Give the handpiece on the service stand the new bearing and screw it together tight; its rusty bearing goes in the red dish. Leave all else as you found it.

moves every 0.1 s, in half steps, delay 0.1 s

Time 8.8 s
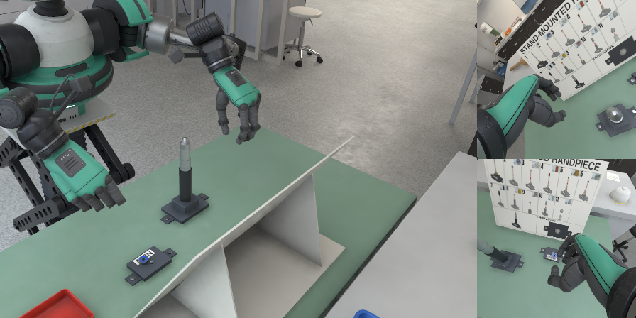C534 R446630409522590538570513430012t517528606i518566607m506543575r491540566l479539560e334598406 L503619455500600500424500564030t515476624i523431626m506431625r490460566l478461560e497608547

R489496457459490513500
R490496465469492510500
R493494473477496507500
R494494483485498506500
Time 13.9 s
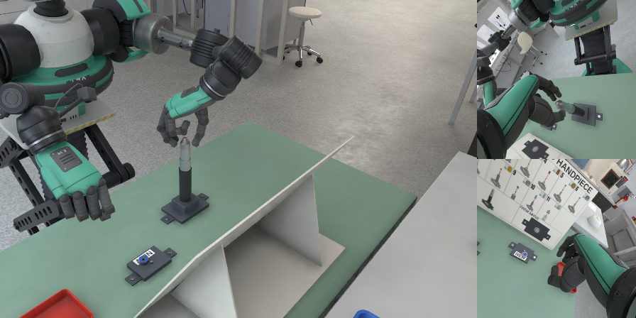C534 R443629396507600503576497435012t517528606i518566607m506543575r491540566l479539560e336597405 L477621449499600500599501484027t515474624i523433626m506433625r490460566l478461560e487597519

L502506500500552498500t500496500i500506500m500505500e466422472
L504504501500530498500t500496500i500506500m500505500
Lt500496500i500506500m500505500
Lt500496500i500502499m500501500
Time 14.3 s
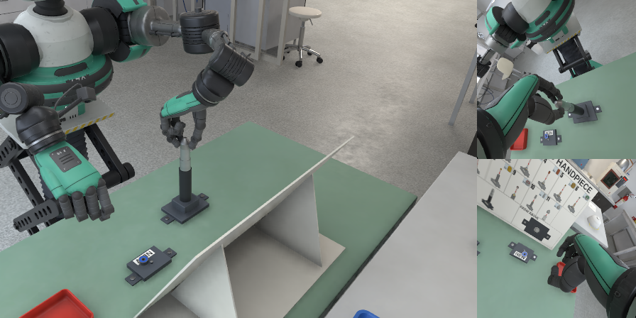C534 R442629396507600503576497435012t517528606i518566607m506543575r491540566l479539560e336596405 L477622448500600500590500455016t515469624i524439626m506439626r490460566l478461560e481584513

Lt501493498i499505498m500503498r500500499
R500500500 Lt502484494i498509496m500508496r500500497l501500497
Lt503475490i498514495m500513494
Lt503475490i498515495r500500497
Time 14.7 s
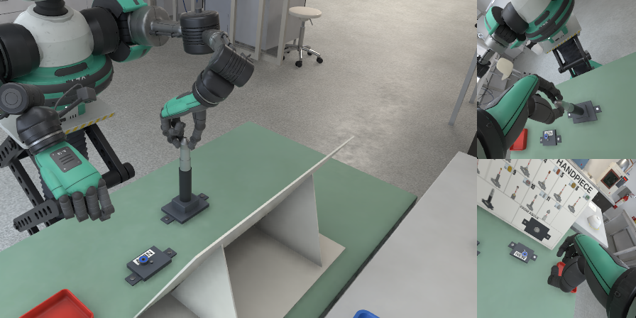C534 R442629396507600503576497435012t517528606i518566607m506543575r491540566l479539560e336597405 L477622448500600500590500456012t515467624i524440625m506440625r490460564l479461557e481584513

Li497514495r500500497l501500498
Ll501499498
Lr500500497l501499498
L500500500500496500500r500500497l500500498
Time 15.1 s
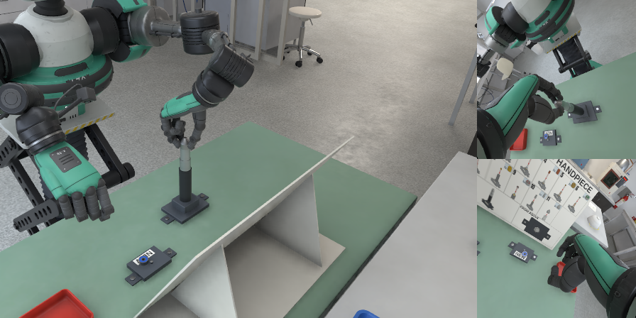C534 R442629396507600503576497435012t517528606i518566607m506543575r491540566l479539560e336597405 L477622448500600500590500456011t515467624i524441626m507440625r490460561l479460555e481584513

L500498500500482500500
L500498500500468500500r500499497l500500498
L500498500500462500500e525496535
L500498498498460500500
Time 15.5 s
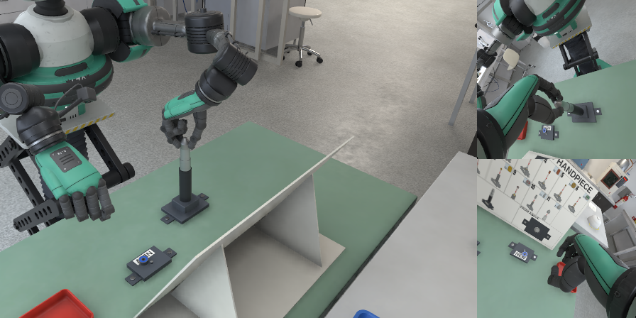C534 R442629396507600503576497435012t517528606i518566607m506543575r491540566l479539560e336597405 L477622449500600501597500474011t514467624i524441626m507440625r490459557l479460552e484584518

L500498498498460500500t505476490r500499499l500499499
L500498498500452500500
L500498498500424500500e536492578
L502498500498394500500m498513494r499499499l500499499
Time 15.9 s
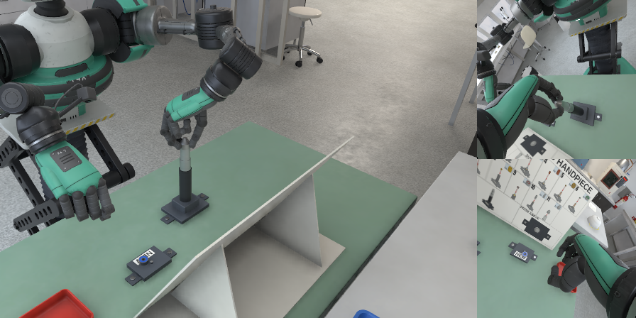C534 R442629396507600503576497435012t517528606i518566607m506543575r491540566l479539560e336597405 L477622448501600501599499514012t515467624i524441626m507440625r490459557l478459552e491584529

L502498500498382500500e534476613
L502498500498390502500
L500498498498434502500
L500498498498476500500m500510495r500499500
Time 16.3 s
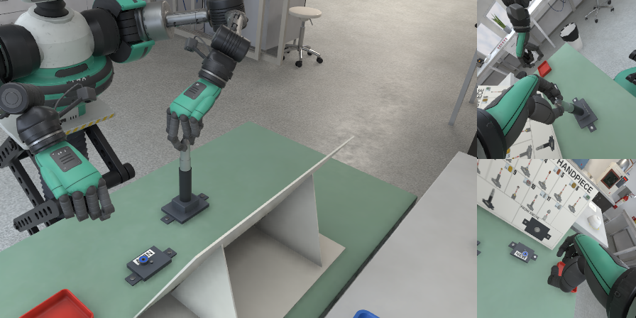C534 R442629396507600503576497435012t517528606i518566607m506543575r491540566l479539560e336597405 L477622449500600500567500574011t515466624i524441626m505441625r490458556l478458551e496580546

hold
L500498498500500500500
L502498498500492500500t503477491i498513495m501508496e498488502
L502498498500456500500t503480493i498511496m501507497e495470523
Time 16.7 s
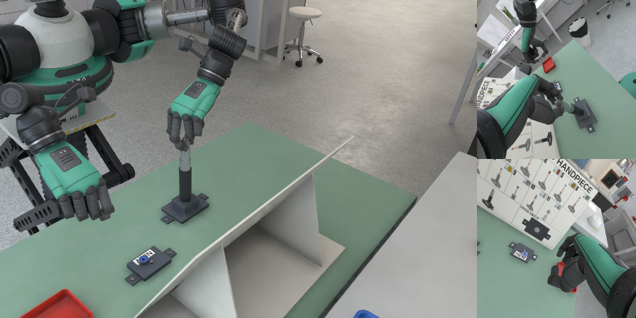C534 R442629396507600503576497435012t517528606i518566607m506543575r491540566l479539560e336597405 L477622449500600500561500579011t516467624i524441626m505442624r490457556l478458551e496578549

L500498498502420500500t502483494i498510496m500506497
L500496498500406500500t501484495i497509497m500505498e476426531
L500498498500408500500t501485495e462408515
L500498498500410502500t502485495i498508497m500504498
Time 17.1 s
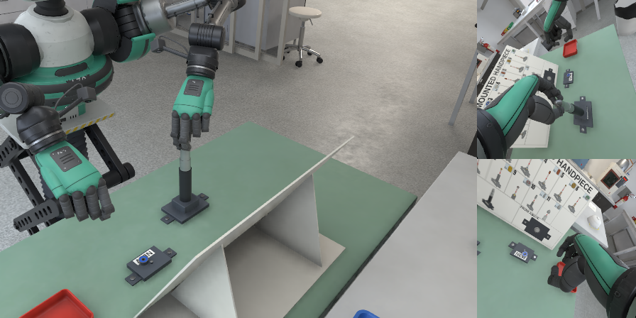C534 R442629396507600503576497435012t517528606i518566607m506543575r491540566l479539560e336597405 L477623449500600500504500600012t515468624i524441626m506441625r490457556l478458551e491564555

L500498498500410502500t502486495
L500498498500408500500
L500498498502400500500t502486496i498507498
L500498498502388502500e450462424
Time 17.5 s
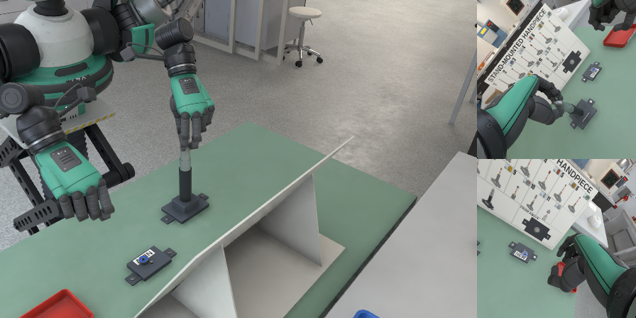C534 R442629396507600503576497435012t517528606i518566607m506543575r491540566l479539560e336597405 L477623448500600500440500580012t515468624i524441625m506441624r490457556l478458551e481549548

L500498498502380502500
L500498498502378500500e470512401
L500500498502378500500t503486496m500504499e486540401
L500500498502378502500
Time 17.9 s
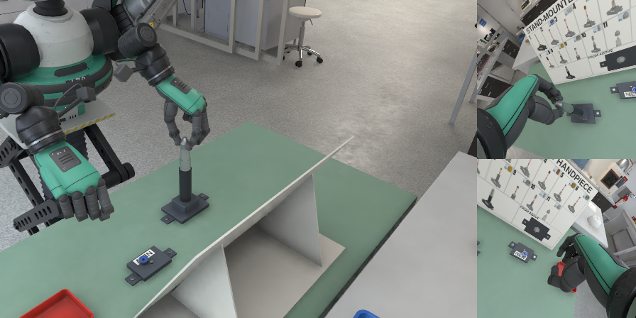C534 R442629396507600503576497435012t517528606i518566607m506543575r491540566l479539560e336597405 L477622448500600499400500504012t513468624i523442625m506441625r490457556l478458551e474550529

L498500500502378502500t503492498i500503499m500502499
L498500498502378502500t501499500i500499500m500500499
L498500498502378504500t501501500i500499500m500499500e489574427
L498502502502376504500t501502500i500498500m500499500e476558436
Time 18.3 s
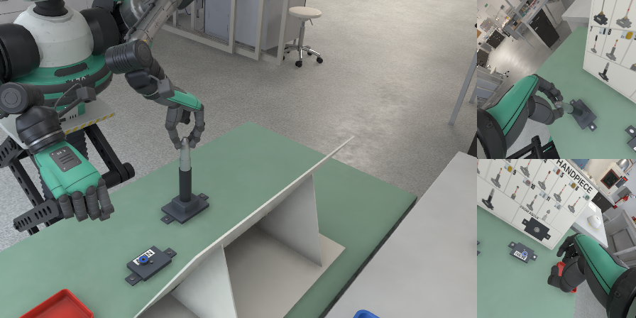C534 R442629396507600503576496435012t517528606i518566607m506543575r491540566l479539560e336597405 L477622448501600499426500433014t513469624i524441626m506439625r490457556l478458551e468557516

L499504504502422504500t500502500i500498500m500500499e469520462
L494500501500518502500t500502500i500497500m500498499e507498507
L494498501500592502500i500497500m500498499
L496496502500618500500
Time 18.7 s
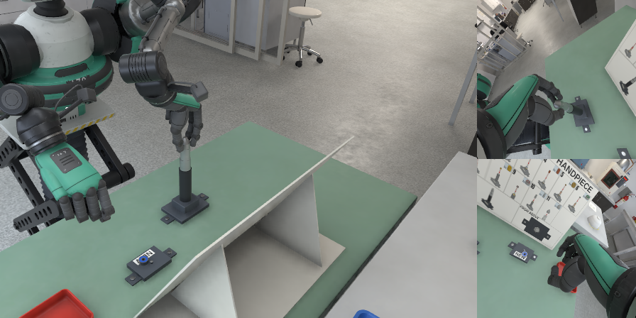C534 R442630396507600503576497435012t517528606i518566607m506543575r491540566l479539560e336597405 L477623448500600500444500417019t514472624i524438626m506437625r490457556l478458551e466563509

L498498502500620498500
L500500500500620500500t501500500i500497500m500499501r500502504l500502504
L500500500500620500500r500501504l500501503
L500500502500620500500i500498500r500502507l501502506
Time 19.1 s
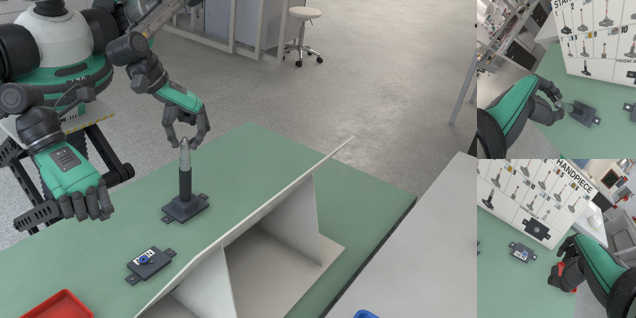C534 R442629396507600503576497435012t517528606i518566607m506543575r491540566l479539560e336597405 L477622448500600500400500502022t514472624i524435626m506435625r490459559l478460554e478557528

L500498502500620500500l501500503e555516600
L500498502500620500500r500501505l500500503
L500500502498616500500r500500502l500500502e547544589
L500502502498608500500r500500502
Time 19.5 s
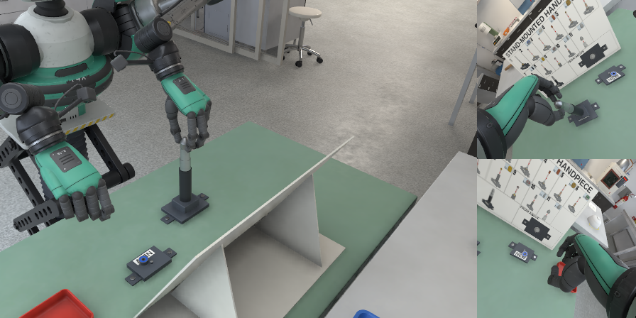C534 R442629396507600503576497435012t517528606i518566607m506543575r491540566l479539560e336597405 L477622448500600501431500572023t515472624i524434626m506435625r490460565l478460557e487560544

L502500500498602500500m501499500
L504500500498598502500l501500501e524552531
L502500500498596502500e523564507
L500500498500598502500l500501501e526596481
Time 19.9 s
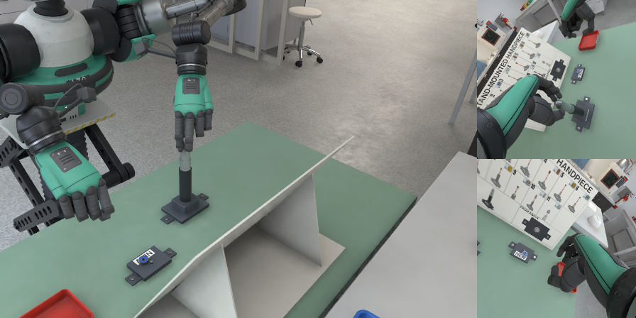C534 R442630396507600503576497435012t517528606i518566607m506543575r491540566l479539560e336597405 L477622448501600500499500600023t515472624i524434626m507434625r490460566l479460559e494571555

L502502500500604502500e519604457
L502506502500610502500
L500502500500616500500
L496502499500620500500t500495500i500505500m500505500
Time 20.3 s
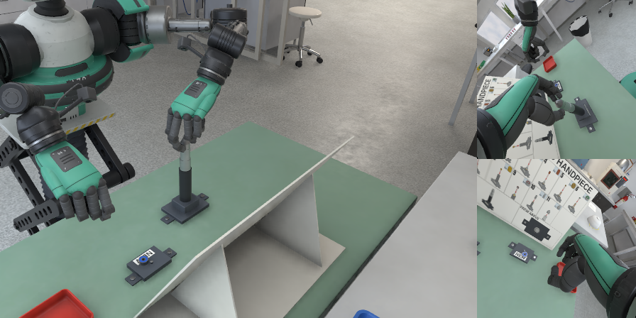C534 R443629396507600503576497435012t517528606i518566607m506543575r491540566l479539560e336597405 L477622449500600500570500572023t515472624i524434626m507434625r490460566l478461560e498589547

L496500499500622500500i500506500
L498500500500612498500t500495500i500506500m500505500e452490391
L496500500502586498500t500501500i500502500m500505500
L498500502502564498500t500501500m500505500e462480438
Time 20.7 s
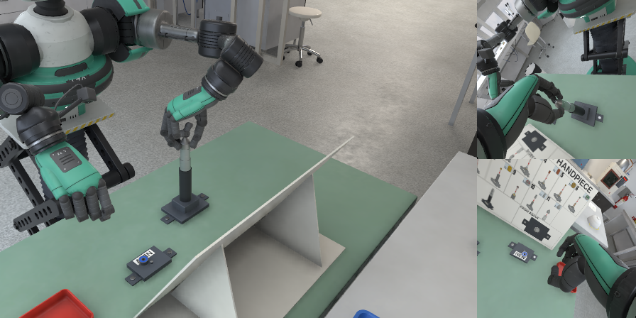C534 R442629396507600503576497435012t517528606i518566607m506543575r491540566l479539560e336597405 L477622448500600499600500496015t515469625i524438626m507439625r490460566l478461560e490591526

L498500502502556498500t500498500i499503499m500501500
L500500500502548498500t501492498i499505499m500500499r500500499l501500499e463460462
L502498500502490498500t501487496i499506498m499502498r500500497l501499497e501462510
L502498502500422500500i499506498m499503498e547480573
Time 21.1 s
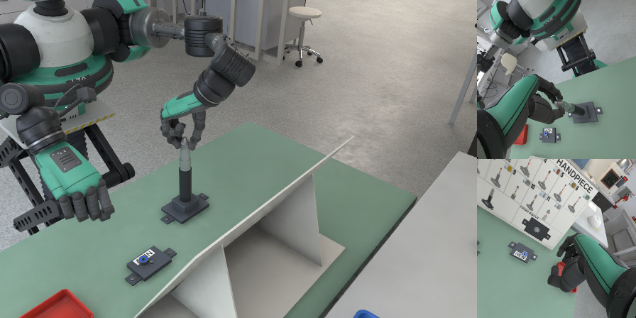C534 R442629396507600503576497435012t517528606i518566607m506543575r491540566l479539560e336597405 L477622448500600500593500462014t516469625i524439626m507441625r490460566l479461559e482586515

L502498504498386502500t500489497i499508497m500504498r500500497l501500497
L502496502498378502500r500500497l501500498e555490620
L502496500500378502500t503488497i498508498m500505498r500500497l500500498
L500496500500380502500t503487496m499506497r500500497l500500498e521466608
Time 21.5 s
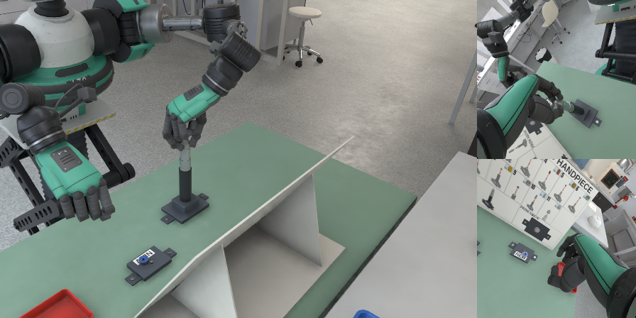C534 R442629396507600503576497435012t517528606i518566607m506543575r491540566l479539560e336597405 L477622448501600501586499551012t514467624i525440626m506441625r490460561l479461555e495582539

L500496500498386500500t503486496i497509497m499507498r500500497l500500498
L500496500496394500500i498509497m500506498l500499498
L500496500498402500500m500505498r500499498l500499498e482432547
L500496498498406502500
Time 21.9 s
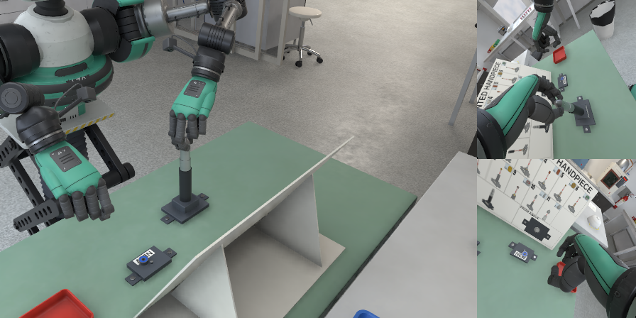C534 R442629396507600503576497435012t517528606i518566607m506543575r491540566l479539560e336597405 L477622449500600501532499595012t514467624i524440626m506442625r490460558l479460553e495575553

L498496498498408502500
L498496498500408502500r500499499l500499499
L498496498502406502500e449426462
L498498498502400500500
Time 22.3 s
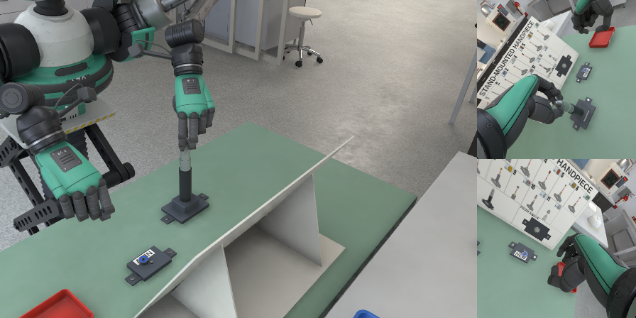C534 R442629396507600503576497435012t517528606i518566607m506543575r491540566l479539560e336596405 L477622449499600500465500594012t514468624i524440626m506442625r490459557l478459551e489559554

L498498498502390500500r499499499e436440423
L500496498502380500500
L500498496502376500500e449490398
L498498496502378500500e479536398
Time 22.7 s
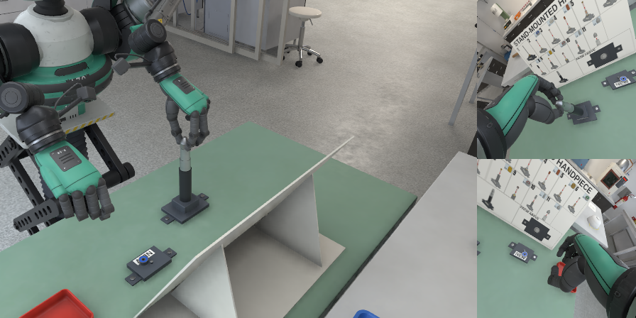C534 R442629396507600503576496435012t517528606i518566607m506543575r491540566l479539560e336596405 L477622449499600500408500539012t514468624i524441626m506442625r490458556l478459551e476547540

L498498498502378500500
L500500498502376502500t505485495r500499499
L498498496502378502500e469550411
L496498499500378502500t504490498i499504499m500503499r500499500e492576422
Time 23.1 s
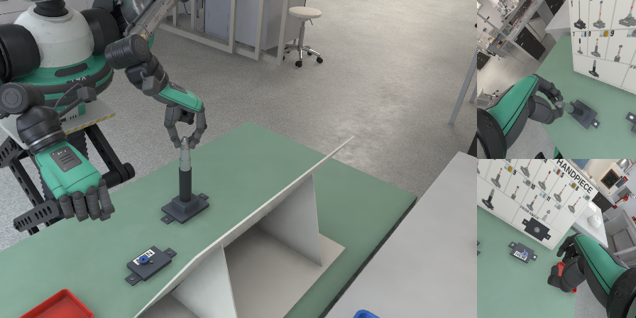C534 R442629396507600503576496435012t517528606i518566607m506543575r491540566l479539560e336597405 L477622449500600499412500452012t512468624i524442625m506442625r490458556l478459551e470554520

L498500500500378502500t501499500i500501500m500501500r500501500e478556438
L502500500502396504500t500502500i500500499m500500499e455524449
L498498498500442502500t501502500i500498500m500499500
L496498499t501501500i500497500m500499500
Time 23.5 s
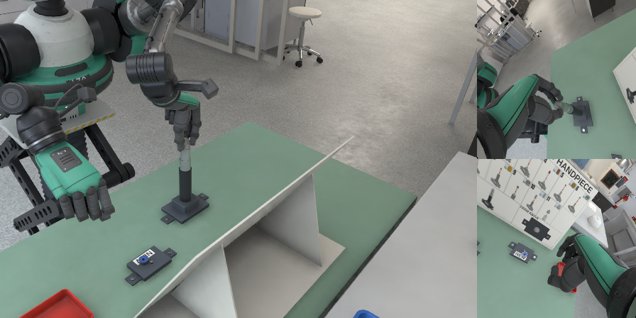C534 R442629396507600503576497435012t517528606i518566607m506543575r491540566l479539560e336597405 L477622448501600500471500404015t512470625i524441625m506439625r490458556l478459551e464563507

L496500500500498504500t501502500i500497500m500499499
Lt501503500i500495500m500497499r500501502l500501502
Lt502502500m501496500r500501506l500501503
Lt502500500r500501505l501503504
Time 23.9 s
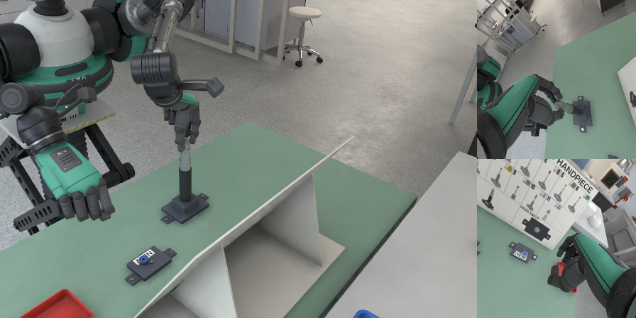C534 R443630396507600503576497435012t517528606i518566607m506543575r491540566l479539560e336597405 L477622448500600500474500403021t513473625i524436626m506437625r490459557l478459552e463564506

Ll501501505
Li499500500r500500502
L498500500r500500502l500499503
Lr500500502l500500502
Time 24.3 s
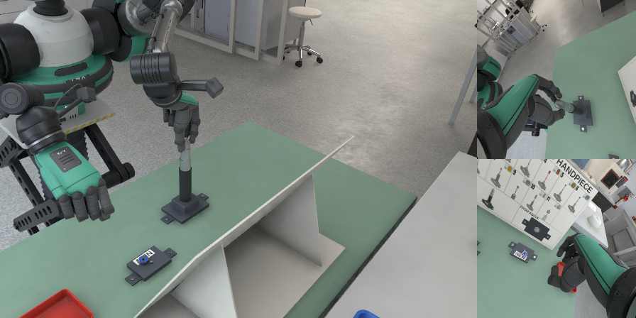C534 R442629396507600503576497435012t517528606i518566607m506543575r491540566l479539560e336596405 L477622448500600500474500403023t515472625i524434626m507434625r490460562l479461557e463564506

L498498500r500500502
Lr500500502
L500498502500502500500r500500502l501500501
L500502502500540500500e518494516
L498502500500588500500e541490539
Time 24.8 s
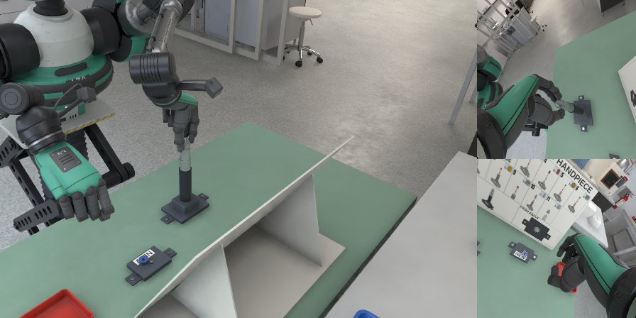C534 R442629396507600503576497435012t517528606i518566607m506543575r491540566l479539560e336597405 L477622448500600500471500404023t515472625i523434626m507434625r490460565l479461559e464563507

L498498500500614500500
L500496502500620498500e536460566
L498498502500620498500
L498500502500620500500
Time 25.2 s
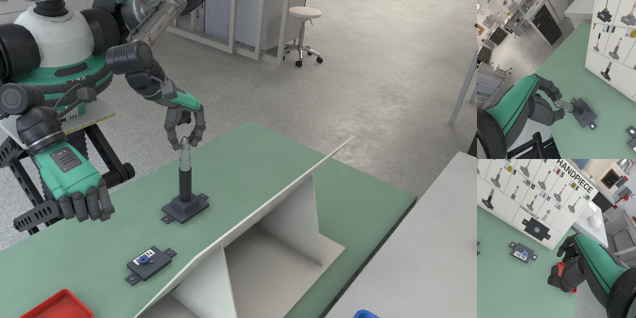C534 R442629396507600503576497435012t517528606i518566607m506543575r491540566l479539560e336597405 L477622448500600500415500447023t515472625i523434626m507434625r490460566l479461560e471559517

L500500502500620500500
L500500500500620500500
L500500502500620500500e555524600
L500500502498620500500
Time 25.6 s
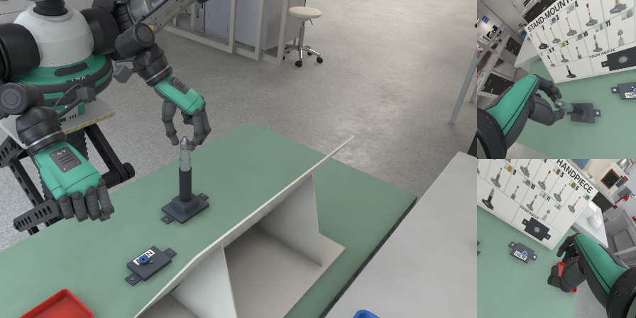C534 R442630396507600503576497435012t517528606i518566607m506543575r491540566l479539560e336597405 L476622448500600500406500533023t515472625i523434626m507434625r490460566l479461560e483557535

L502500502498614500500e543544585
L502500502498606500500
L502500500498600500500
L504502500498596502500
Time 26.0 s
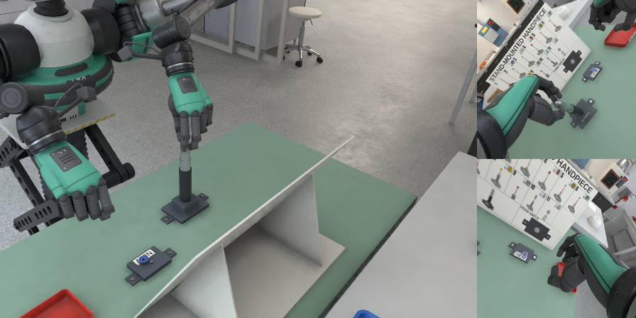C534 R442629396507600503576496435012t517528606i518566607m506543575r491540566l479539560e336597405 L476622448501600500471500596023t515472625i523434626m507434625r490460566l479461560e494569555

L502502498500594502500e526576499
L500502498500600500500e523598473
L500504500500606500500e514596448
L502500502500612502500
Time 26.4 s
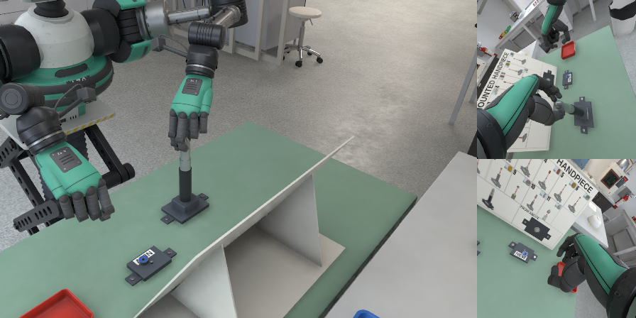C534 R442630396507600503576497435012t517528606i518566607m506543575r491540566l479539560e336597405 L476622448501600500534499594023t515472625i523434626m507434625r490460566l479461560e498582553

L500502500502618500500t500498500i500502500m500501500
L498500498500622500500t500494500i500506500m500505500
L496502499500620500500e455496385
L496502500502602500500t500497500i500506500m500505500
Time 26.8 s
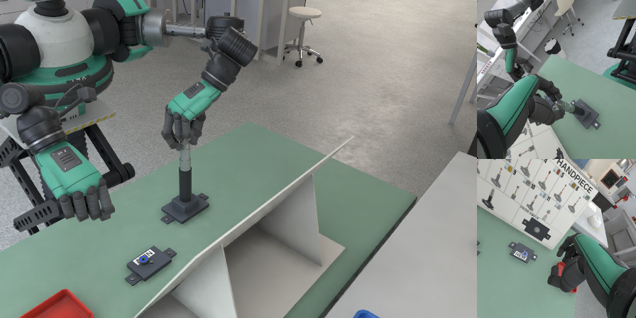C534 R442629396507600503576497435012t517528606i518566607m506543575r491540566l479539560e336597405 L477622448500600499593500536019t515470625i523437626m507436625r490460566l479461560e494592534

L496498500502578498500t500500499i500501499m500505500
L496500500502562498500m500502500e461480442
L498500500502556498500t500491498i500503499m500501499l500500499e462466452
L500498500502524498500t500484496i499507499m500502498r500500497l500500498e480458482
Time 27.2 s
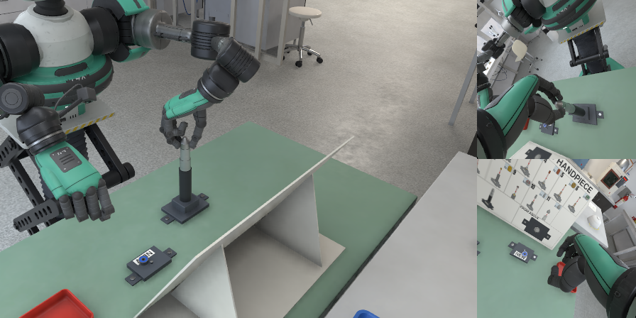C534 R442630396507600503576497435012t517528606i518566607m506543575r491540566l479539560e336597405 L476622449499600500595501470016t516471625i524440625m507441625r490460566l479461560e483587515

L502498500502456498500t500481495i499508498m499505498l500500497
L500498502500400498500m499505498r500500497e558486596
L500498502500380500500t500486496m500503498r500500497l501499497
L500496502500378502500i498508497m500503498r500500497e545482621
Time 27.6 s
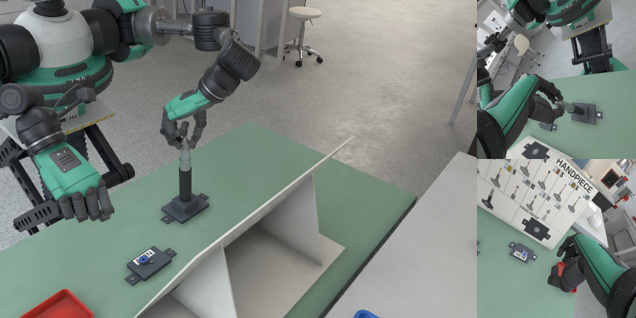C534 R443629396507600503576497435012t517528606i518566607m506543575r491540566l479539560e336596405 L477622449501600500600499509012t514468624i524441626m506441625r490460563l479461557e492583531

L500496500500380502500t503485495i498508497m500505498r500500497l501499498
L498496500498384500500t504485495r500499497l500500498e515460601
L500496500498390500500l500500498
L498496500498396502500i498508497r500499497l500500498
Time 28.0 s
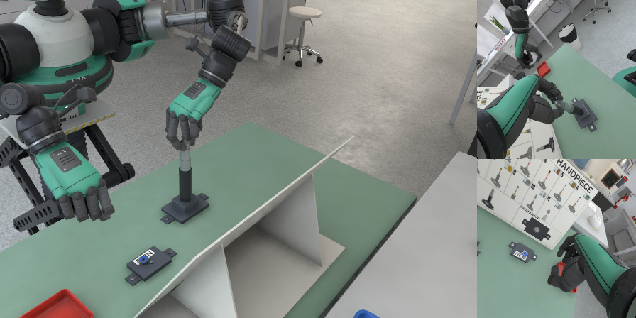C534 R442629396507600503576497435012t517528606i518566607m506543575r491540566l479539560e336596405 L477622449501600501557499582012t514467624i524441625m506441625r490459559l479460554e496576551

L498496498498402502500e476428533
L498496498500406500500
L498496498502408500500t505485496r499499499l500499499
L498496498502406500500
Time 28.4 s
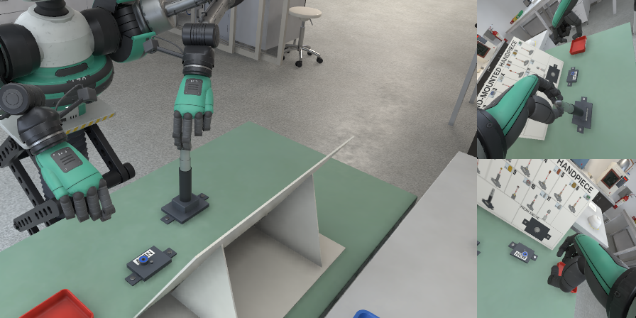C534 R443630396507600503576497435012t517528606i518566607m506543575r491540566l479539560e336597405 L477622449499600500497500600012t513467624i524441625m506441625r490459557l479460552e492565556

L498496498502402498500e448428452
L498496498502394498500
L498496498502384498500e433446412
L498498498502378498500t505486496i498510497r500499499
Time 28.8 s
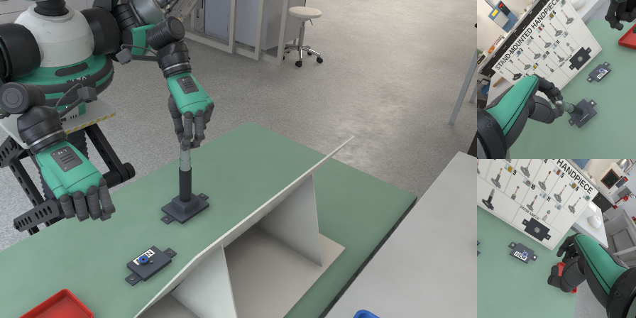C534 R443629396507600503576497435012t517528606i518566607m506543575r491540566l479539560e336596405 L477622449499600500432499573012t514467624i524441625m506440625r490458556l478459551e482551547

L498498496502378498500e467518397
L498498498502378500500e485548399
L498498498502378502500
L498498498502378502500
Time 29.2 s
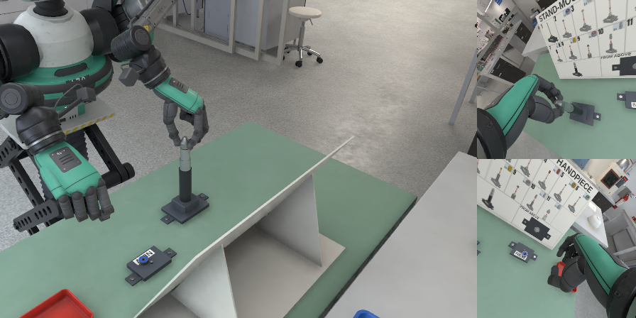C534 R442630396507600503576497435012t517528606i518566607m506543575r491540566l479539560e336597405 L477622449499600499402499482012t515467625i524441626m506441625r490457556l478459551e472553523

L496498497502378500500t504488496i498508497m500504498e481568416
L498500498502378502500t501495499i499503499m500502499e479564426
L500500500502382502500t500501500i500500499m500500499e452530439
L498498500502422500500t500502500i500499500m500499500e453504460
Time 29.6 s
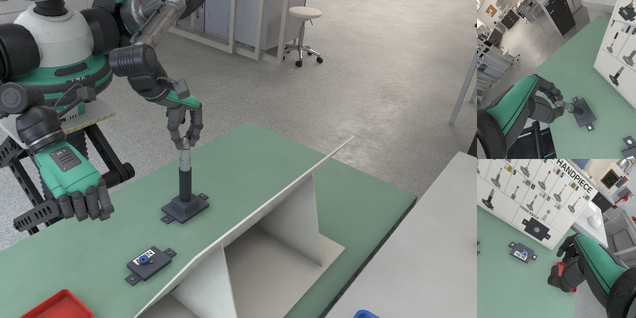C534 R442629396507600503576497435012t517528606i518566607m506543575r491540566l479539560e336597405 L477622448500600499443499418012t515467625i524440626m506441625r490457556l478459551e468563511

L498496498500470500500t501501500i500498501m500498501
Lt501502500i500498500m500498500
Lt500504500i500495500m500496500r500500501l500500501
L498498500t500503500i499495499m500495500r500501504l500500503
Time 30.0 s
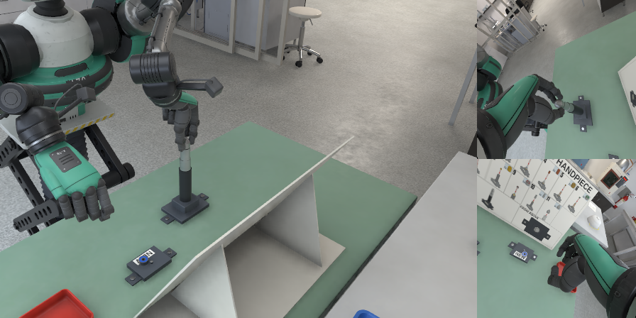C534 R442629396507600503576497435012t517528606i518566607m506543575r491540566l479539560e336597405 L477622448500600500475500403017t515470625i524438626m506438625r490457556l478459551e462563506

Li499497500m500497501r500503505l500501503
Lm500499500r500502506l501502505
L500498500i500501500r500501503l500501503
Lr500500502l500500503
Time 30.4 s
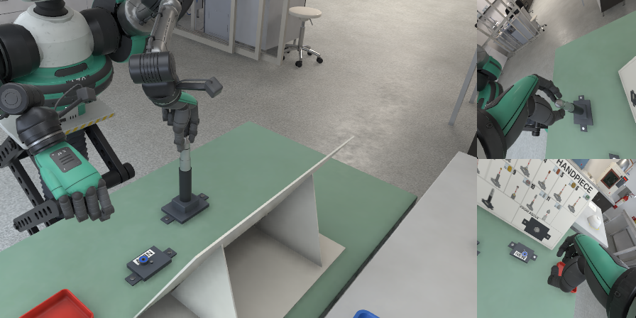C534 R442630396507600503576497435012t517528606i518566607m506543575r491540566l479539560e336597405 L476622448500600500474500403024t515472625i524433626m506434625r490460561l478460555e462563506

Lt500499500r500500502l500500502
hold
Lr500500502
L500500502500522500500r500500502l501500501e513498510
L500502502502568500500e538498532
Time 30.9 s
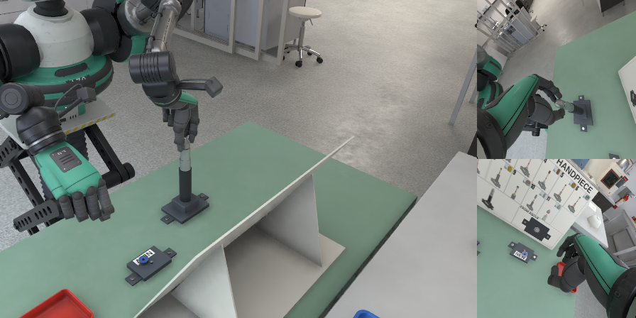C534 R442629396507600503576497435012t517528606i518566607m506543575r491540566l479539560e336597405 L476622448500600500473500404023t515472625i524434625m506434625r490460565l478460558e462563506

L498500500500606500500
L498498500498620500500l500501501
L498496502500620498500
L500498500500620498500
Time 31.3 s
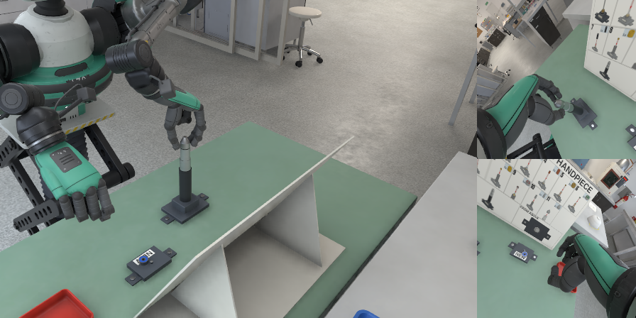C534 R442629396507600503576497435012t517528606i518566607m506543575r491540566l479539560e336597405 L476622448500600500414499449023t515472625i524434625m506434625r490460566l479461560e470559515

L500498500500620500500
L500500502500620500500
L500500502500620500500e555516600
L500500502500620500500
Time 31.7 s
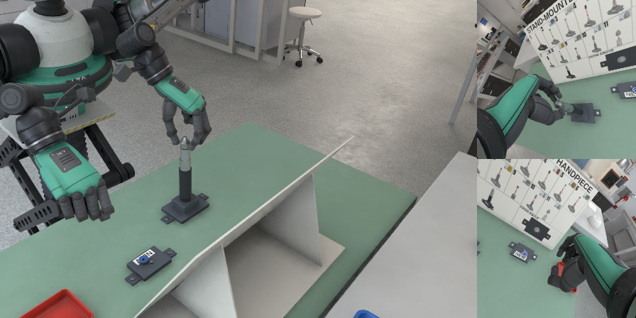C534 R442630396507600503576497435012t517528606i518566607m506543575r491540566l479539560e336597405 L477622448500600500406500535023t515472625i524434625m506434625r490460566l478461560e482557534

L500500502498616500500e546540591
L502500502498608500500
L502500500498602500500
L504500500498598502500
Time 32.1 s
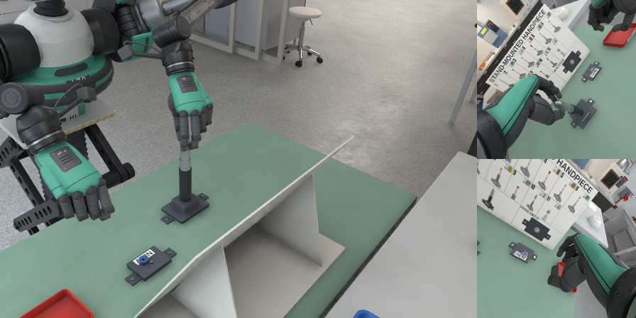C534 R442629396507600503576497435012t517528606i518566607m506543575r491540566l479539560e336597405 L476621448501600500473500596023t515472625i524434625m506434625r490460566l478461560e493568554

L502500500498596502500e527574507
L502502498500598502500e526598481
L502504500500604500500e517596456
L502506500500610500500
